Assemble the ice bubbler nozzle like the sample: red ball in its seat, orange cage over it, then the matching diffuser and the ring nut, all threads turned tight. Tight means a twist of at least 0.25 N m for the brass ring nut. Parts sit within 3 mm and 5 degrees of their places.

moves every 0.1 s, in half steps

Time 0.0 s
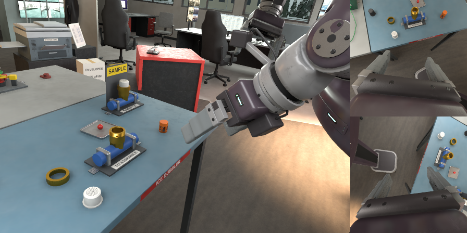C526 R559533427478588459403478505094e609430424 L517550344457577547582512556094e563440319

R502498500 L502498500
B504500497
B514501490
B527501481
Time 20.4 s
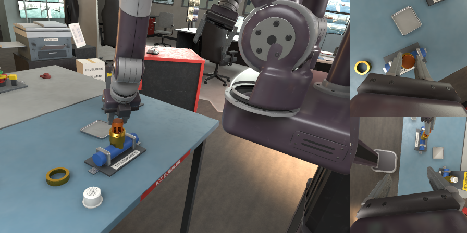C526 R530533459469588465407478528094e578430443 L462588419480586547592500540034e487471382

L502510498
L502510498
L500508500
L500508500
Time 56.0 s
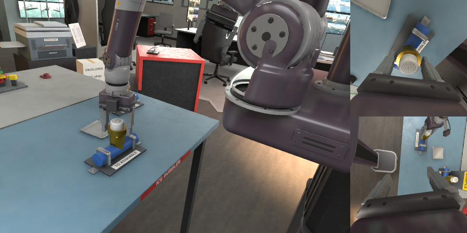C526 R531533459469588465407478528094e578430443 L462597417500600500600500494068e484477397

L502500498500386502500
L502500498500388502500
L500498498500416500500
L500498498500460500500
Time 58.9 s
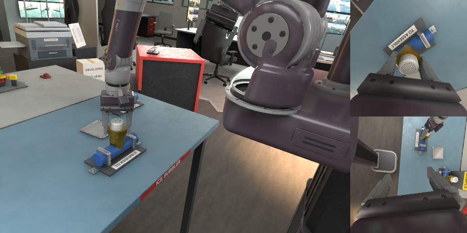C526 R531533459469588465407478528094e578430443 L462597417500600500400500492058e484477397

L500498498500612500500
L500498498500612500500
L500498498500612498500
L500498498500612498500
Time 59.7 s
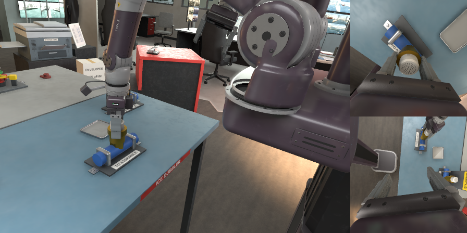C526 R531533459469588465407478528094e578430443 L462598417500600500501500600058e484478397

L500498498500612500500
L500498498500584500500
L500498498500540500500
hold
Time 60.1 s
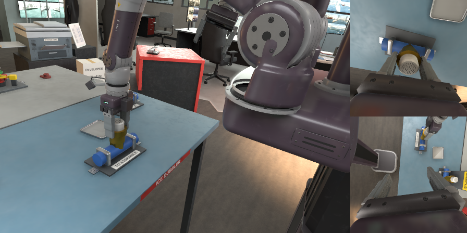C526 R531533459469588465407478528094e578430443 L462598417500600500548500588058e484478397

hold
L500498498500498500510
hold
hold
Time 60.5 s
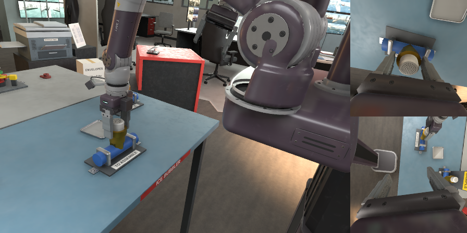C526 R530533459469588465407478528094e578430443 L462598417500600500548500588068e484478397

L502498498500474500500
L502498498500436500500
L502498498500410500500
L502498498500402500500
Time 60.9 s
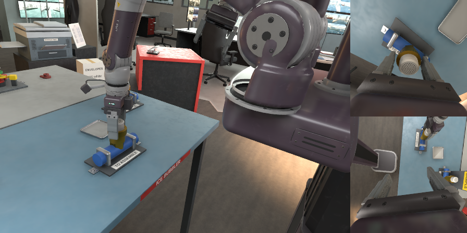C526 R531533459469588465407478528094e578430443 L462597417500600500502500600068e484478397

L502498498500402500500
Re500502502 L502498498500402500500e495498505
L500498498500402500500
L500500498498402500500
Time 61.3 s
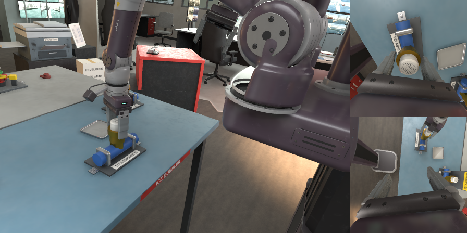C526 R531533459469588465407478528094e578430443 L462597417500600500434500575068e484477397

L502500498498402500500
L502498498500402500500
L502498498500402502500
L502498498500402500500
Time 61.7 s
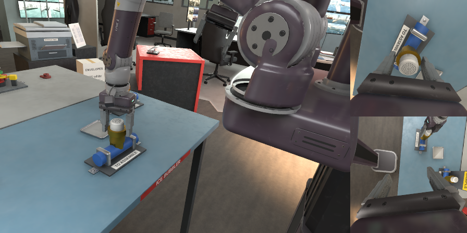C526 R531533459469588465407478528094e578430443 L462598417500600500401500514068e484477397

L500498498500426500500
L500498498500464500500
hold
L502498498500500500482
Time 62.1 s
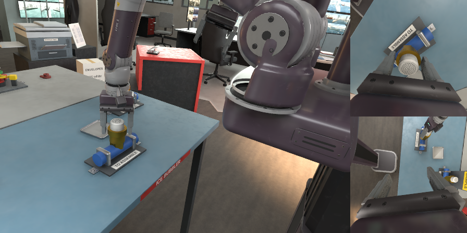C526 R530533459469588465407478528094e578430443 L462597417500600500401500489068e484477397

hold
hold
hold
L500498498500502500500
L500498498500526500500
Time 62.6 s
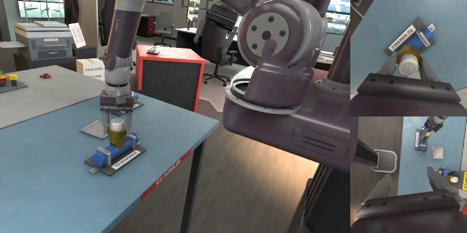C526 R531533459469588465407478528094e578430443 L462597417500600500400500491058e484477397

L500498498500562500490
L500498498500586500500
L500498498500592500500
L500498498500594500500
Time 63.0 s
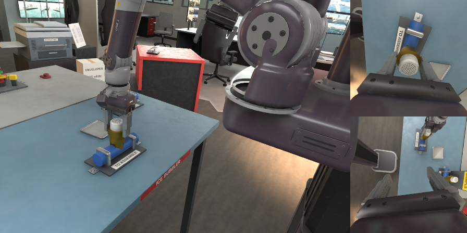C526 R531533459469588465407478528094e578430443 L462598417500600500414500551058e484477397

L502498498500594500500
L502498498500588500500
L502498498500578500500
L502498498500564498500
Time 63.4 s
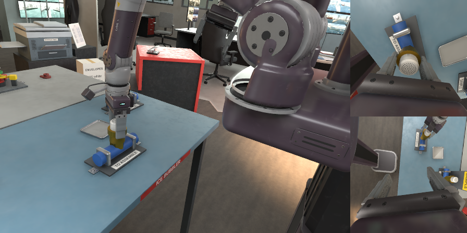C526 R530533459469588465407478528094e578430443 L462598417500600500459500591058e484477397

L502498498500554498500
L502498498500542500500
L502498498500532500500
L502498498500528500500
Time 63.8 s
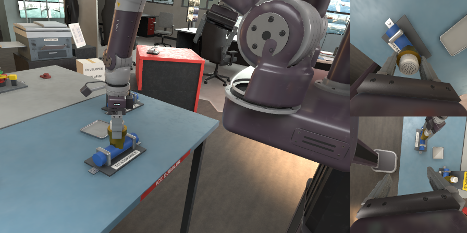C526 R530533459469588465407478528094e578430443 L462598417500600500485500599058e484477397

L500498498500524500500
L500498498500518500500
L502498498500512500500
hold
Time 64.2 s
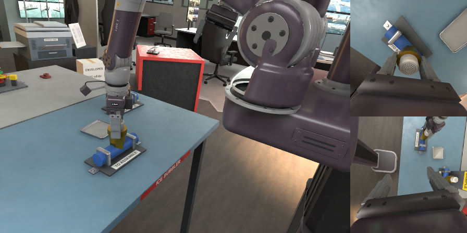C526 R530533459469588465407478528094e578430443 L462598417500600500492500600058e484477397

hold
L502498498500506500522
hold
hold
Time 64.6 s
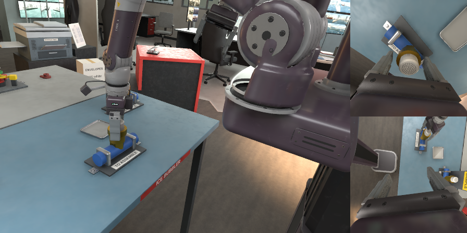C526 R531533459469588465407478528094e578430443 L462598417500600500494500600080e484477397

hold
hold
L500490498
L500478498
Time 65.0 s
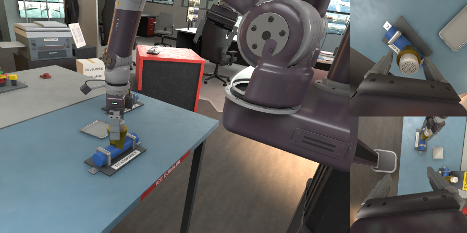C526 R530533459469588465407478528094e578430443 L462596417500600500495500600080e484477397

L502460498
L502446498
L502432498
L500426498
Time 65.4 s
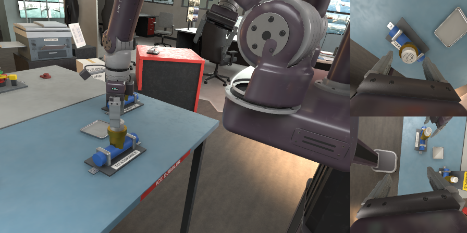C526 R531533459469588465407478528094e578430443 L462584417500600500495500600080e487468394

L500430498
L500440500
L502458500
L502474498
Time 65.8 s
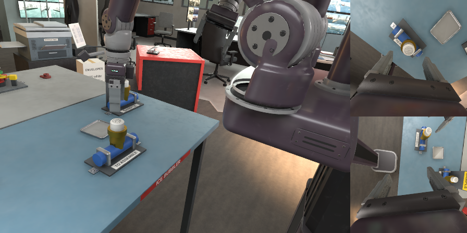C526 R531533459469588465407478528094e578430443 L462573417500600500495500600080e491459391

hold
L500496498
hold
hold
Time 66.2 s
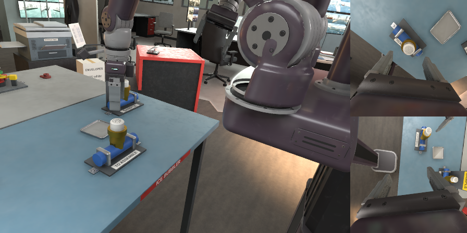C526 R530533459469588465407478528094e578430443 L462573417500600500495500600080e492459390

hold
hold
hold
hold
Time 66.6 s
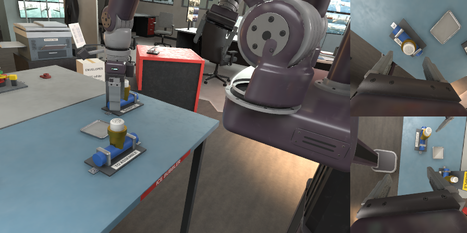C526 R531533459469588465407478528094e578430443 L462573417500600500495500600080e492459390

hold
hold
hold
hold
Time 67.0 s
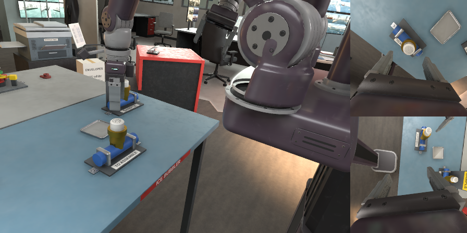C526 R530533459469588465407478528094e578430443 L462573417500600500495500600080e492459390

done
